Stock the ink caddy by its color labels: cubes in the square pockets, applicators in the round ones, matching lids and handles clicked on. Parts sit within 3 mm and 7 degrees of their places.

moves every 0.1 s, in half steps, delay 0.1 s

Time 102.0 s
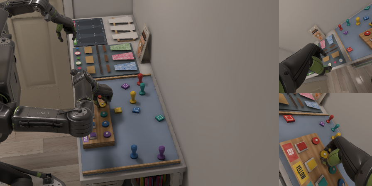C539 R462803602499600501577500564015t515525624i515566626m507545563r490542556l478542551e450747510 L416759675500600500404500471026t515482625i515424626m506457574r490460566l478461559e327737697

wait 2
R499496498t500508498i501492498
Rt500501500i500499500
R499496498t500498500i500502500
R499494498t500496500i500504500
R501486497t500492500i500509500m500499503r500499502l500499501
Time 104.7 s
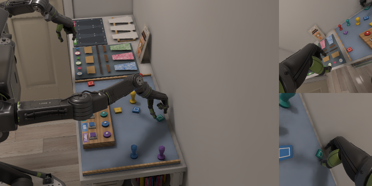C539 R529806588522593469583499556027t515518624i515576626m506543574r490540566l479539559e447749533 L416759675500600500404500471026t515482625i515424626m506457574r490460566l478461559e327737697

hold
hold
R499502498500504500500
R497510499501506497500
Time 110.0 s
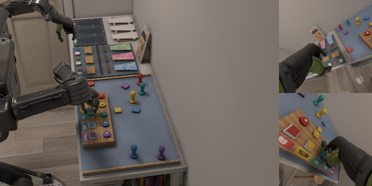C539 R450800585506593464599498512017t514524624i515566625m507545565r490542557l479541552e446729531 L416759675500600500404500471026t515482625i515424626m506457574r490460566l478461559e327738697

R499506498
R499504498
R499504498
hold
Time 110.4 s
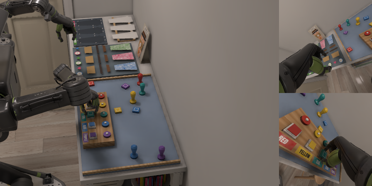C539 R450801585506593464599498512017t514523624i515566625m507545565r490542557l479541552e447730531 L416759675500600500404500471026t515482625i515424626m506457574r490460566l478461559e327738697

Rt501508499i501492498r500500501l500500501
Rt502510499i502491498m500500499r499500500
Rt502511498i502489497r500500499l500501500
Rt502513497i502488497m500500498l500501499
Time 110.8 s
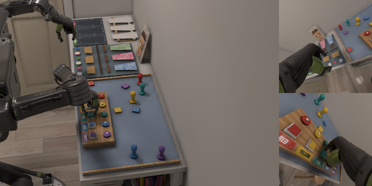C539 R450802585506593464599498512017t514524624i515566625m507545564r490542558l478541553e447730531 L416759675500600500404500471026t515482625i515424626m506457574r490460566l478461559e327738697

Rt502514497i502487497r500501499
Rt501511498i501489498
R499500498t500503499i500496499m500500501r499500500
R499498498t500499500i500501500r500499500l500500501
Rt500497500i500503500
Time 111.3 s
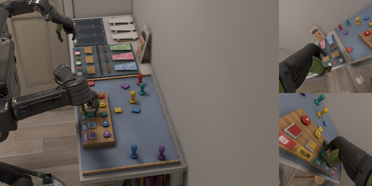C539 R450801585506593464599498512018t514523624i515567625m507545564r489542557l478542552e447730532 L416759675500600500404500471026t515482625i515424626m506457574r490460566l478461559e327738697

R499496498t500495500i500505500
R499488498t501494500i500508500m500499505r500500502l500500501
R498482496503500501500t501497500i500506500m500499507r500499506l501497503
R492480492514502507500m500499507l501498503
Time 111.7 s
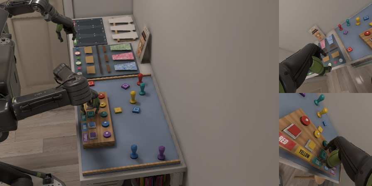C539 R450800585506593464599498512026t514518624i515573625m507544567r490542558l478542553e446730531 L416759675500600500404500471026t515482625i515424626m506457574r490460566l478461559e327738697

R485482491525502511500m499500505l501498505
R482488488530502513500r500500502
R482494488532502514500m500500502r500500502l501499503
R483494490533502516500r500500502l500500502
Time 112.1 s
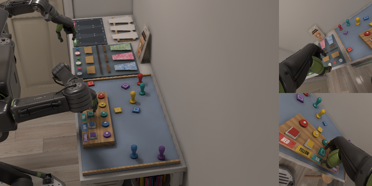C539 R446797584496599485599506511027t514518624i515575625m506543573r490541564l479539558e448730518 L416759674500600500404500472026t515482625i515424626m506457574r490460566l478461559e327738697

R483496490529500516500m500500501r500500502
R490508491517500510500
R495518498r500499501
R497522499
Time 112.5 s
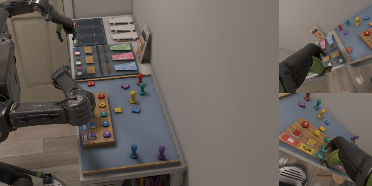C539 R444798583489599499599511512026t514518624i515575625m506543574r490541566l478539560e449733509 L416759674500600500404500472026t515482625i515424626m506457574r490460566l478461559e327738697

R495530498
R494534496
R492538497i501503501
hold
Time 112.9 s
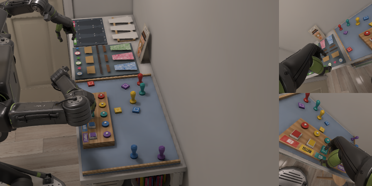C539 R445799584492600500599507511025t514518624i514572624m506543574r490540566l478539560e449734510 L415759674501600500404500471026t515482625i515424626m506457574r490460566l478461559e327738697

Ri502505502
R492536497i502505503
hold
R492532497i502506503
R492512497496498511500i502507503
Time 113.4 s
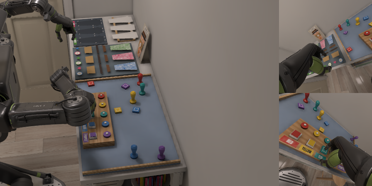C539 R445799583494600500599506511025t514518624i515572624m506543574r490540566l478539560e449734510 L415759674501600500404500471026t515482625i515424626m506457574r490460566l478461559e327738697

R497492497i502507503
R507486501497500508500i502506502
R519484505500502504500i500502500
R536488508500506500500i499497498
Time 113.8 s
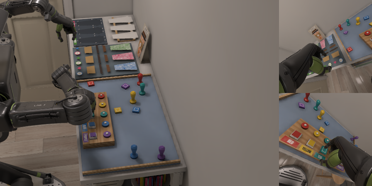C539 R445797584490599499599510511029t514518624i517580627m506543574r490540566l478539560e449733510 L416760675500600499404500471026t515482625i515424626m506457574r490460566l478461559e327738697

R557492514498510496500i498495498
R575496522500514496500
R588500527500516496500
R593504529499516494500
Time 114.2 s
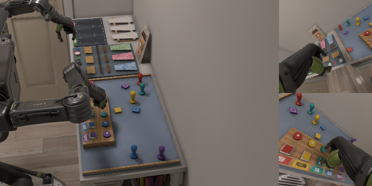C539 R459795588492600500600508502027t514518624i515576625m506543574r490540566l478539560e449733512 L416759675500600500404500471026t515482625i515424626m506457574r490460566l478461559e327738697

R593504527501516493500
R591504528501516493500
R591506528500516491500
R591512528500516491500
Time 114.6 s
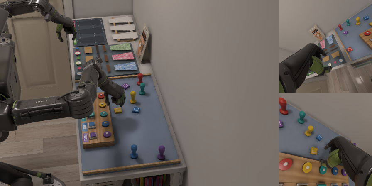C539 R480797595496600500599504490027t514518624i515576625m506543574r490540566l478539560e449735520 L416759675500600500404500471026t515482625i515424626m506457574r490460566l478461559e327738697

R588518527501514493500
R577522525501512493500e492536556
R561526519499510494500e492548552
R534528509500506496500e493546534
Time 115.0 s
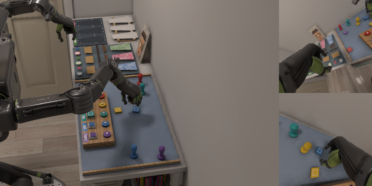C539 R498801601500600500598500480027t514518624i515576625m506543574r490540566l478539560e448741532 L416759675500600500404500471026t515482625i515424626m506457574r490460566l478461559e327737697

R512526503501504497500e495534518
R502512499e498520505 Le496498500
R499504498e499514503
hold
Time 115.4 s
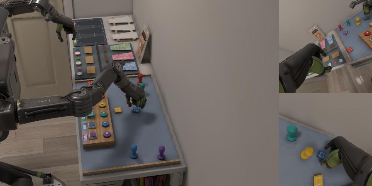C539 R502806601501600500597499478027t514518624i515576625m506543574r490540566l478539560e446749536 L416760675500600500404500471026t515482625i515424626m506457574r490460566l478461559e327738697

hold
hold
hold
R499504498
R499510498499498498500e497514499
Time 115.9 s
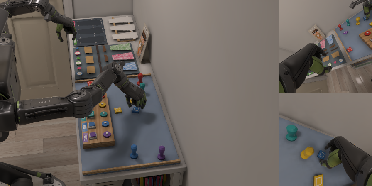C539 R502806602501600500597499478027t514518624i515576625m506543574r490540566l478539560e446749536 L416759675500600500404500471026t515482625i515424626m506457574r490460566l478461559e327738697

R499514498e497524503
R499514498e496522502
R499510498
R497506499
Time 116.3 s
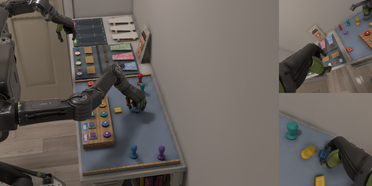C539 R502810601502600499598498478027t514518624i515576625m506543574r490540566l478539560e446752536 L416760675500600500404500471026t515482625i515424626m506457574r490460566l478461559e327737697

R497500499
hold
hold
Rt500511500i500488500
hold
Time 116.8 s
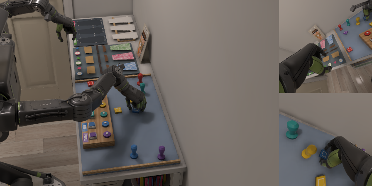C539 R502810602502600499598498479026t514518624i515575625m506543574r490540566l478539560e446753537 L416759675500600500404500471026t515482625i515424626m506457574r490460566l478461559e327738697

Rt501511500i501487500
R499498498t501501499i501497499
Rt501506498i501492497m500500499r500500499l501500499
Rt501512497i502487496m500500497r500500497l501500497
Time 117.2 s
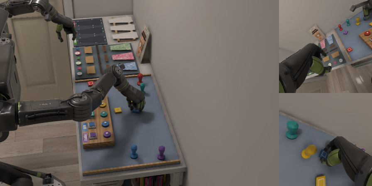C539 R502810602502600499598498478017t515524625i515567626m506543574r490540566l478539560e446753537 L416759675500600500404500471026t515482625i515424626m506457574r490460566l478461559e327738697

R497492497t501515496i502486496
R496480495m500500497r500500497l501500497
R486468489502498499500t501515496m500500497r500500497l501500498
R471462478502494499500m500500497l501500498
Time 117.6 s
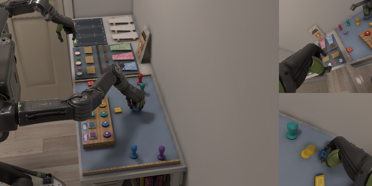C539 R501808601502600500598498479015t515525624i516566625m506543571r490540563l479539556e446752536 L416760675500600499404500471026t515482625i515424626m506457574r490460566l478461559e327738697

R451462463500488500500m500500497r500500497l500500498
R433466451500484500500
R421474445501484502500t501514497m500500497r500501497l500500498
R419480444499484503500
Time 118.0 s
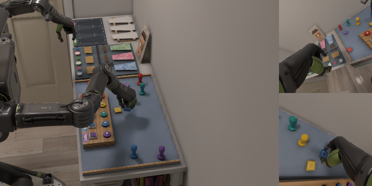C539 R490801593503600500599497488015t515525624i516566625m506544567r490540559l479539554e449748522 L416759675500600499404500472026t515482625i515424626m506457574r490460566l478461559e327738697

R418484442498482501500m500500497r500501498l500501498e498496426
R418488442498482501500e495502428
R418490442499482503500
R418492442499482503500t502515497m500501499r500501499l500501499
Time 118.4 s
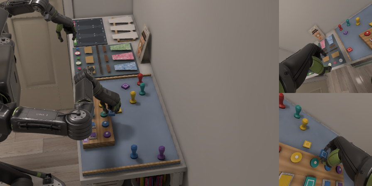C539 R472798581503600500600497501015t515524624i516566625m506544564r490541557l479540552e449747505 L416759675500600499404500471026t515482625i515424626m506457574r490460566l478461559e327737697

R424494446499484503500
R433496453499486503500
R447500464501488502500m500501499r499501499l500501500
R465502476500492500500
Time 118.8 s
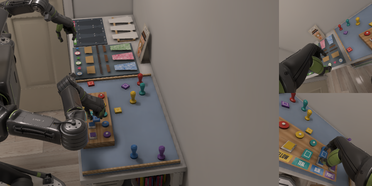C539 R456797570502600500599498513016t515525624i516566625m506545563r490542556l478541551e447746493 L416759675500600500404500472026t515482625i515424626m506457574r490460566l478461559e326737697

R480504485498496501500
R490502493
R497500497
hold
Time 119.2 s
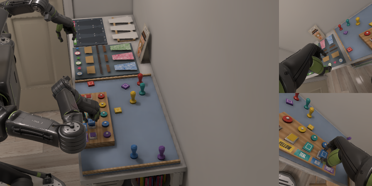C539 R452797568501600500599499515016t515525624i516566625m506545562r490542556l478542551e446746489 L416759675500600500404500471026t515482625i515424626m506457574r490460566l478461559e326737697

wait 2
R501506497501498502500
R501512497
R501512497501498502500
R499510498
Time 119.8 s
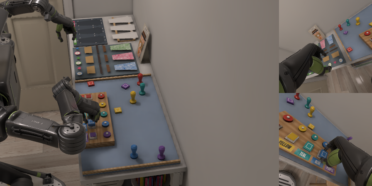C539 R453799568500600500599500516016t515525624i516566625m506545562r490542556l478542551e445747489 L416759675500600500404500471026t515482625i515424626m506457574r490460566l478461559e326737697

R499510498
R499508498
R499504498
R499502498
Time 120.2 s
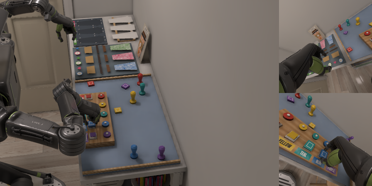C539 R453801568500600500599500517016t515525624i516566625m506545562r490542556l478542551e445748488 L416759675500600500404500471026t515482625i515424626m506457574r490460566l478461559e326737697

hold
R499502498
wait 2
R499500498t501507499i501493499
Rt500499500i500499500
R499498498t500498500i500502500
Rt500496500i500504500
R499490498t500494500i500508500m500499503r500499502l500499501
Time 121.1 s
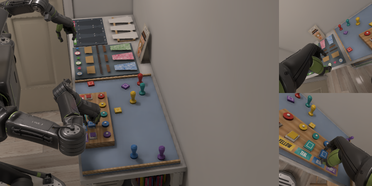C539 R453801568500600500599500517019t515522624i515568625m506545562r490542556l478542551e445748488 L416759675500600500404500471026t515482625i515424626m506457574r490460566l478461559e326737697

R499482498t500495500m500499506r501497503l501498505
R489480496498500505500t500498500r500499506l500499503
R478484494497500512500m500500506r500499504l501499505
R473488494498500514500m500500506r500500503l501499504
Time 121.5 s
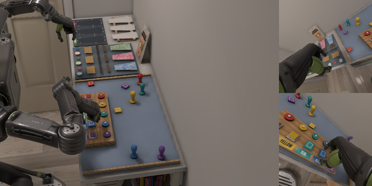C539 R451798567497600499599503517027t515518624i515575626m506544568r490540561l478540555e445747488 L416759675500600500404500471026t515482625i515424626m506457574r490460566l478461559e326737697

R473496494499500513500m500499505r500500502
R483508496500500509500r500500502l500500502
R494518496r500500502
R497522497m500500501r500500502l500500501
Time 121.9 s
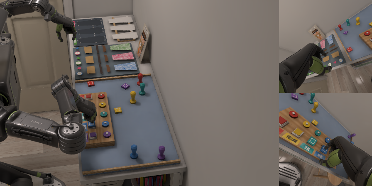C539 R446798567490599498598510517026t515518624i515575625m506543574r490540564l478539559e445746488 L416759675500600500404500471026t515482625i515424626m506457574r490460566l478461559e326737697

R496530495r500500502
R494536496i500501501
R494538496i500502501
R491538495
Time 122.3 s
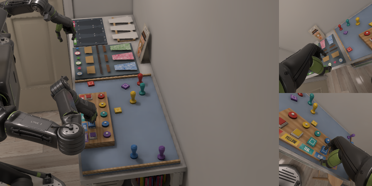C539 R447799567493600500598507516025t515518624i515573624m506543574r490540566l478539559e445747488 L415759674501600500404500471026t515482625i515424626m506457574r490460566l478461559e326737697

Ri500504502
Ri500505502
Ri500506503
R491534495i501506503 L505500498
R493514494i501507503 L512506493
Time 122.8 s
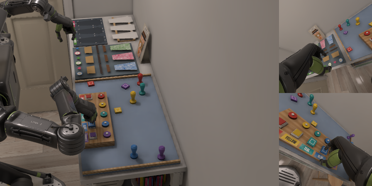C539 R447799567494600500598506516025t515518625i515572624m506543574r490540566l478539559e445748488 L415759674501600500404500471026t515482625i515424626m506457574r490460566l478461559e326737697

R495494493i501507502 L520518487
R502484490497500508500i501505501 L528536479
R507476482i500502500 L535552471
R512470462500502500500i500497499 L540566463
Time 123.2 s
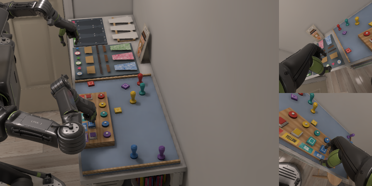C539 R447796566490600498598510516028t515518625i516579627m506543574r490540566l478539559e445746488 L420765672500600499404500471026t515482625i515424626m506457574r490460566l478461559e330738698

R516466443i499496499 L545576458
R518460422499504498500 L549580457
R520456411500506496500 L549582457
R515456406500504496500 L548584459
